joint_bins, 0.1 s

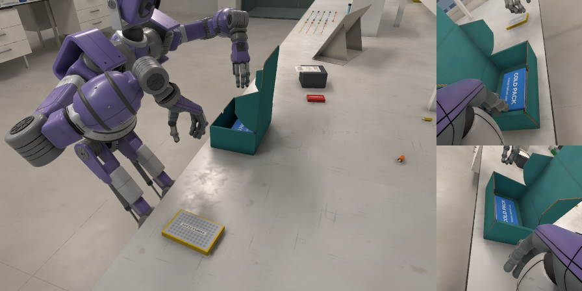R joints 73 75 -27 127 102 -81 -14, 383 -228 1036, -5 -7 -100, 46 88 -8, 40, tips 15 20 124, 21 74 125, 4 74 125, -12 75 122. L joints 91 80 -48 127 105 -74 -15, 386 228 1039, -3 6 -100, -48 88 7, 96, tips 15 12 123, 21 -104 125, 4 -106 125, -13 -107 122. Torso joints 414. Base. Camera 744 -869 1479, -32 77 -55, 93 36 -2

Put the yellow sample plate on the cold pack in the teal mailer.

121 135 131 118 134 132 106 119 128 124 128 128 131 128 128 131 128 129 132 128 128 128 128 128 128 128 128 255 128 128 128 128 128 128 128 128 128 128 128 128 128 128 128 128
